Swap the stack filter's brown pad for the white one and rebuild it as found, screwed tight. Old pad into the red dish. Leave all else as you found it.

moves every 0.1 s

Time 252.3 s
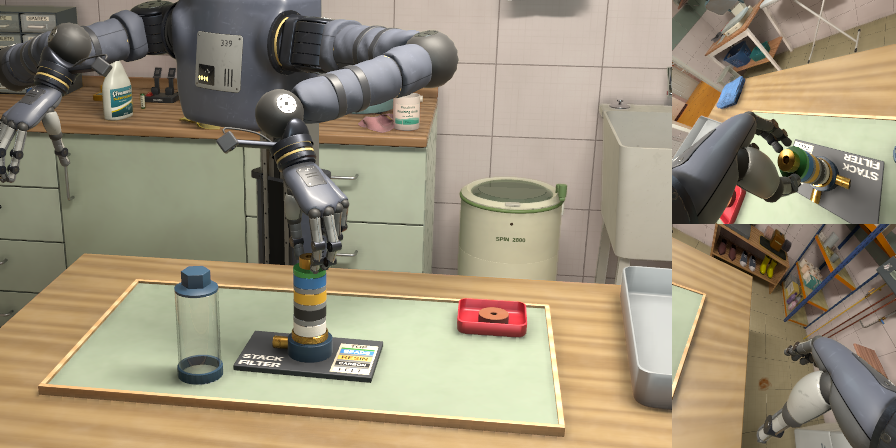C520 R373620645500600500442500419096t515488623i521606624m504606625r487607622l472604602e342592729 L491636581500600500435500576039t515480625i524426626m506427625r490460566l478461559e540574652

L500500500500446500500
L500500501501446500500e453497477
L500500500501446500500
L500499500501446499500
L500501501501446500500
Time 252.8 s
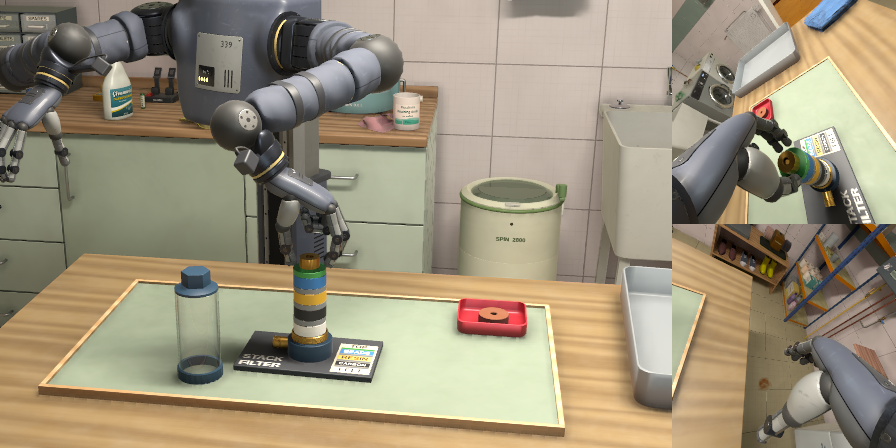C520 R373620645500600500442500419096t515488623i521606624m504606625r487607622l472604602e342592729 L491636581500600500401500486039t515480625i524426626m506427625r490460566l478461559e516574641

L499500501500453500500e461509490
L500500501500465500500t500499500i499502500m500501500
L500499500500478500500t500494500i499506500m500505500e479502497
L501500500500490500500i500506500
Lt500495500i500506500m500505500
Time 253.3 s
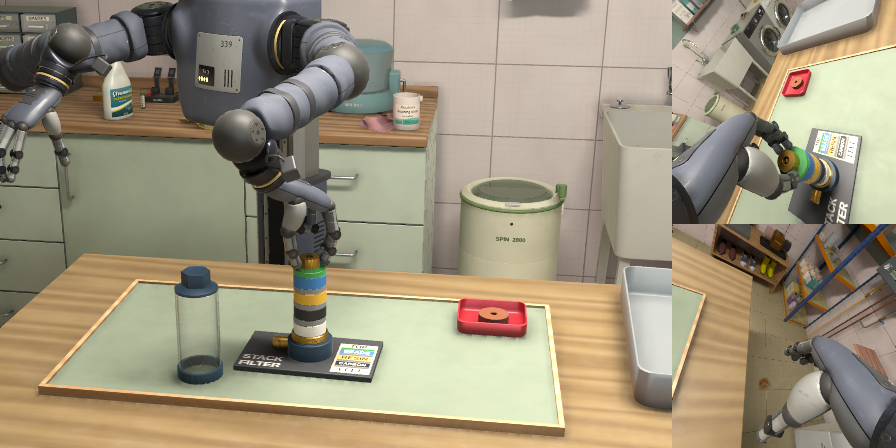C520 R373620645500600500442500419096t515488623i521606624m504606625r487607622l472604602e342592729 L491636581500600500418500443030t515476625i524432626m506431625r490460566l478461559e502577638

Lt500495500i500506500m500505500
Lt500501500i500506500m500505500
L501500500500501500500t500501500i500502500m500505500
L500500500500508500500t500494499i500503499m500501499
L499500500500518500500t501486497i499505498m500503498r500500498l500500498
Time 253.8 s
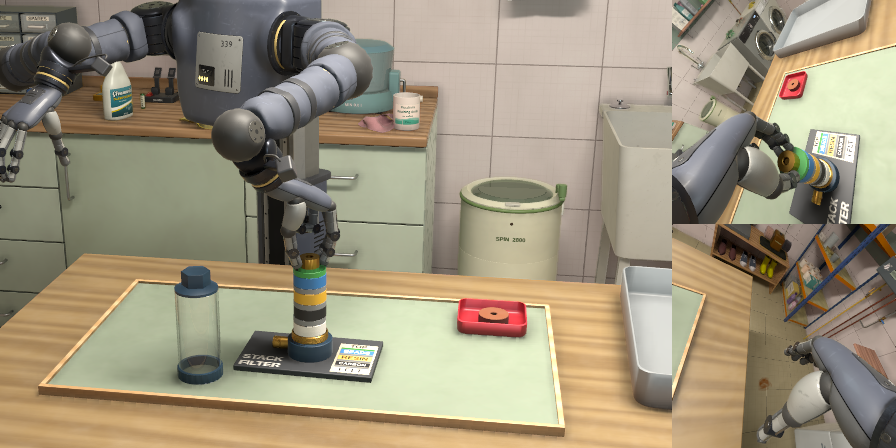C520 R373620645500600500442500419096t515488623i521606624m504606625r487607622l472604602e342592729 L491636581500600500413500450025t515475625i524435626m506435625r490460566l478461559e504577638

L500500500500532500500t501480495i499508497m500505497r500500497l501500497
L501500500500544500500i499509497m500507497r500500497e535487508
L501500501500551500500i499510497r500500497l501499497
L501499501500553500500r500500497
L501500500500553500500r500500497l500500498
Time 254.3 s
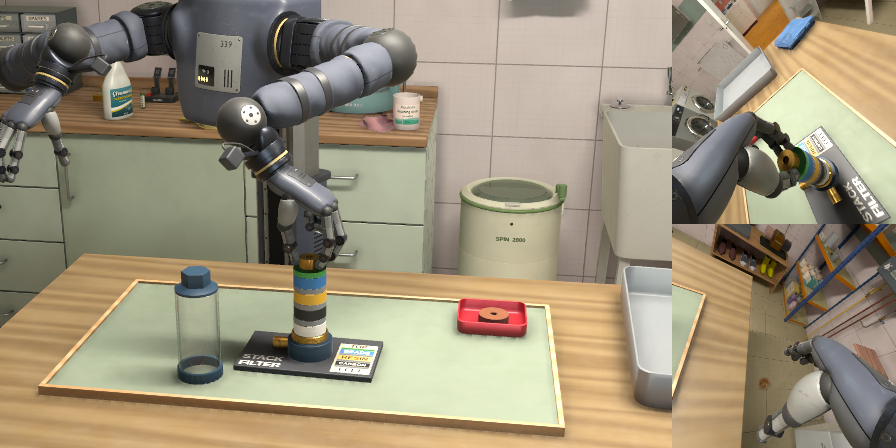C520 R373620645500600500442500419096t515488623i521606624m504606625r487607622l472604602e342592729 L491636581500600500406500533023t516473625i524436625m506435625r490460561l479460555e522572643

L501500500500553500500r500500497l500500498e545499521
L501499501500553500500
L501500501500553500500r500499497l500499498
L501500500500554501500
L501500500500554501500
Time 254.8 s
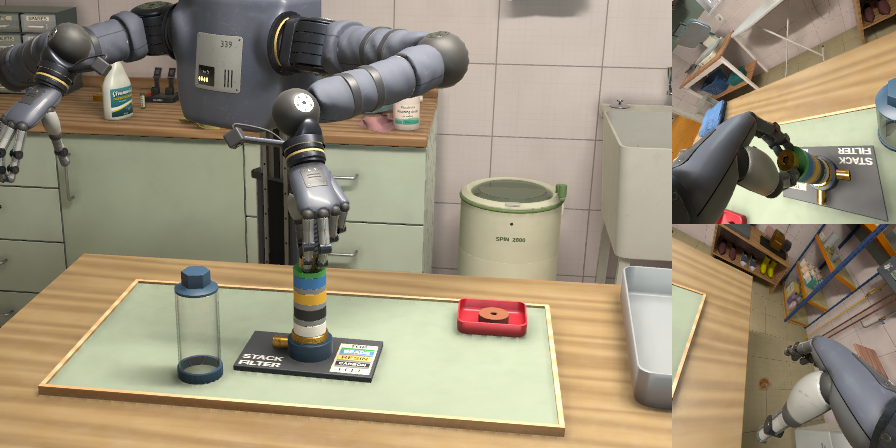C520 R373620645500600500442500418096t515488623i521606624m504606625r487607622l472604602e342592729 L491636581500600501476499597023t516473624i525435625m506435625r490459557l479459552e545575656

L501500500500550500500r499499499l500499499
L501500500500545500500
L501500500500542501500
L501500500500539501500r500498499
L501500500500537501500
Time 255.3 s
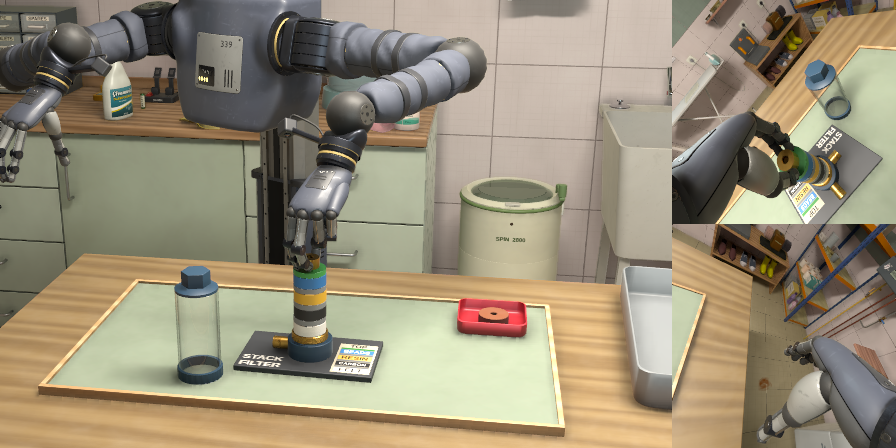C520 R373620645500600500442500419096t515488623i521606624m504606625r487607622l472604602e342592729 L491636581501600500553500585023t516473624i525435625m506435625r490458556l478458551e553579663

L502500500501537501500
L501500500501537500500e489496490
L501500500500538500500
L501499499500540501500
L501500499501545501500
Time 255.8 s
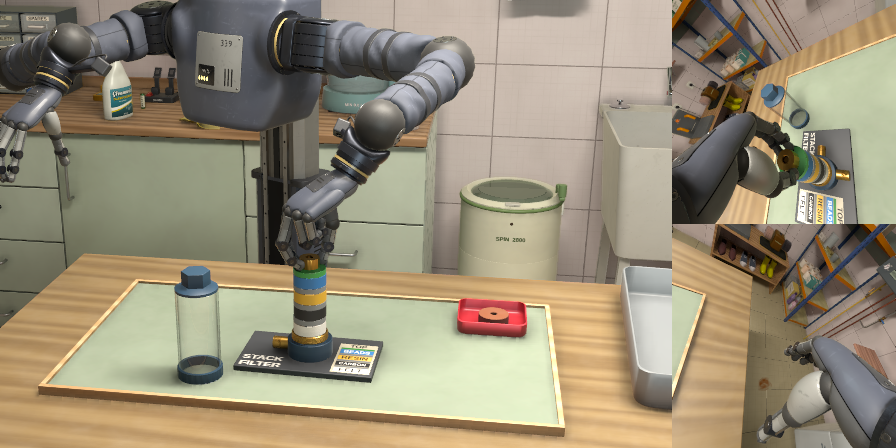C520 R373620645500600500442500419096t515488623i521606624m504606625r487607622l472604602e342592729 L491636581501600500596499529023t516472624i525435626m506434625r490457556l478458551e548578658

L501500500501549500500
L500500500500551500500
L500500500500549500500
L500500500501540500500
L500500500501529500500
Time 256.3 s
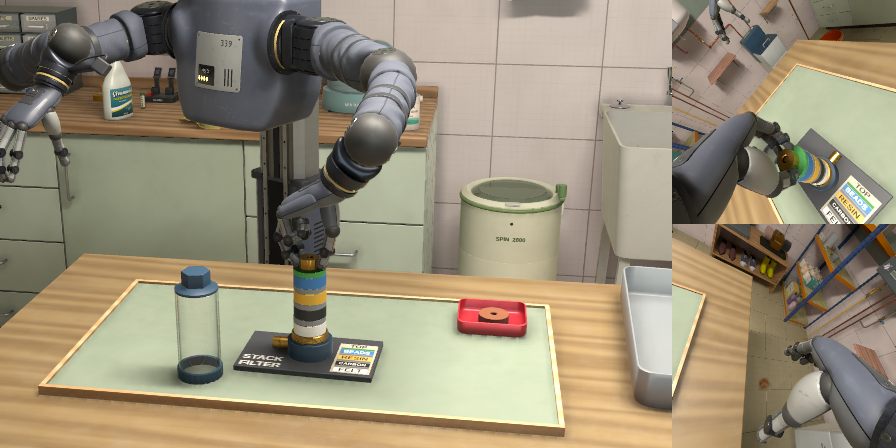C520 R373620645500600500442500419096t515488623i521606624m504606625r487607622l472604602e342592729 L491636581500600500586500449023t516472624i525435626m506434625r490457556l478458551e522580643

L500499500500516500500
hold
hold
hold
Lt500489497i498508498m500505498
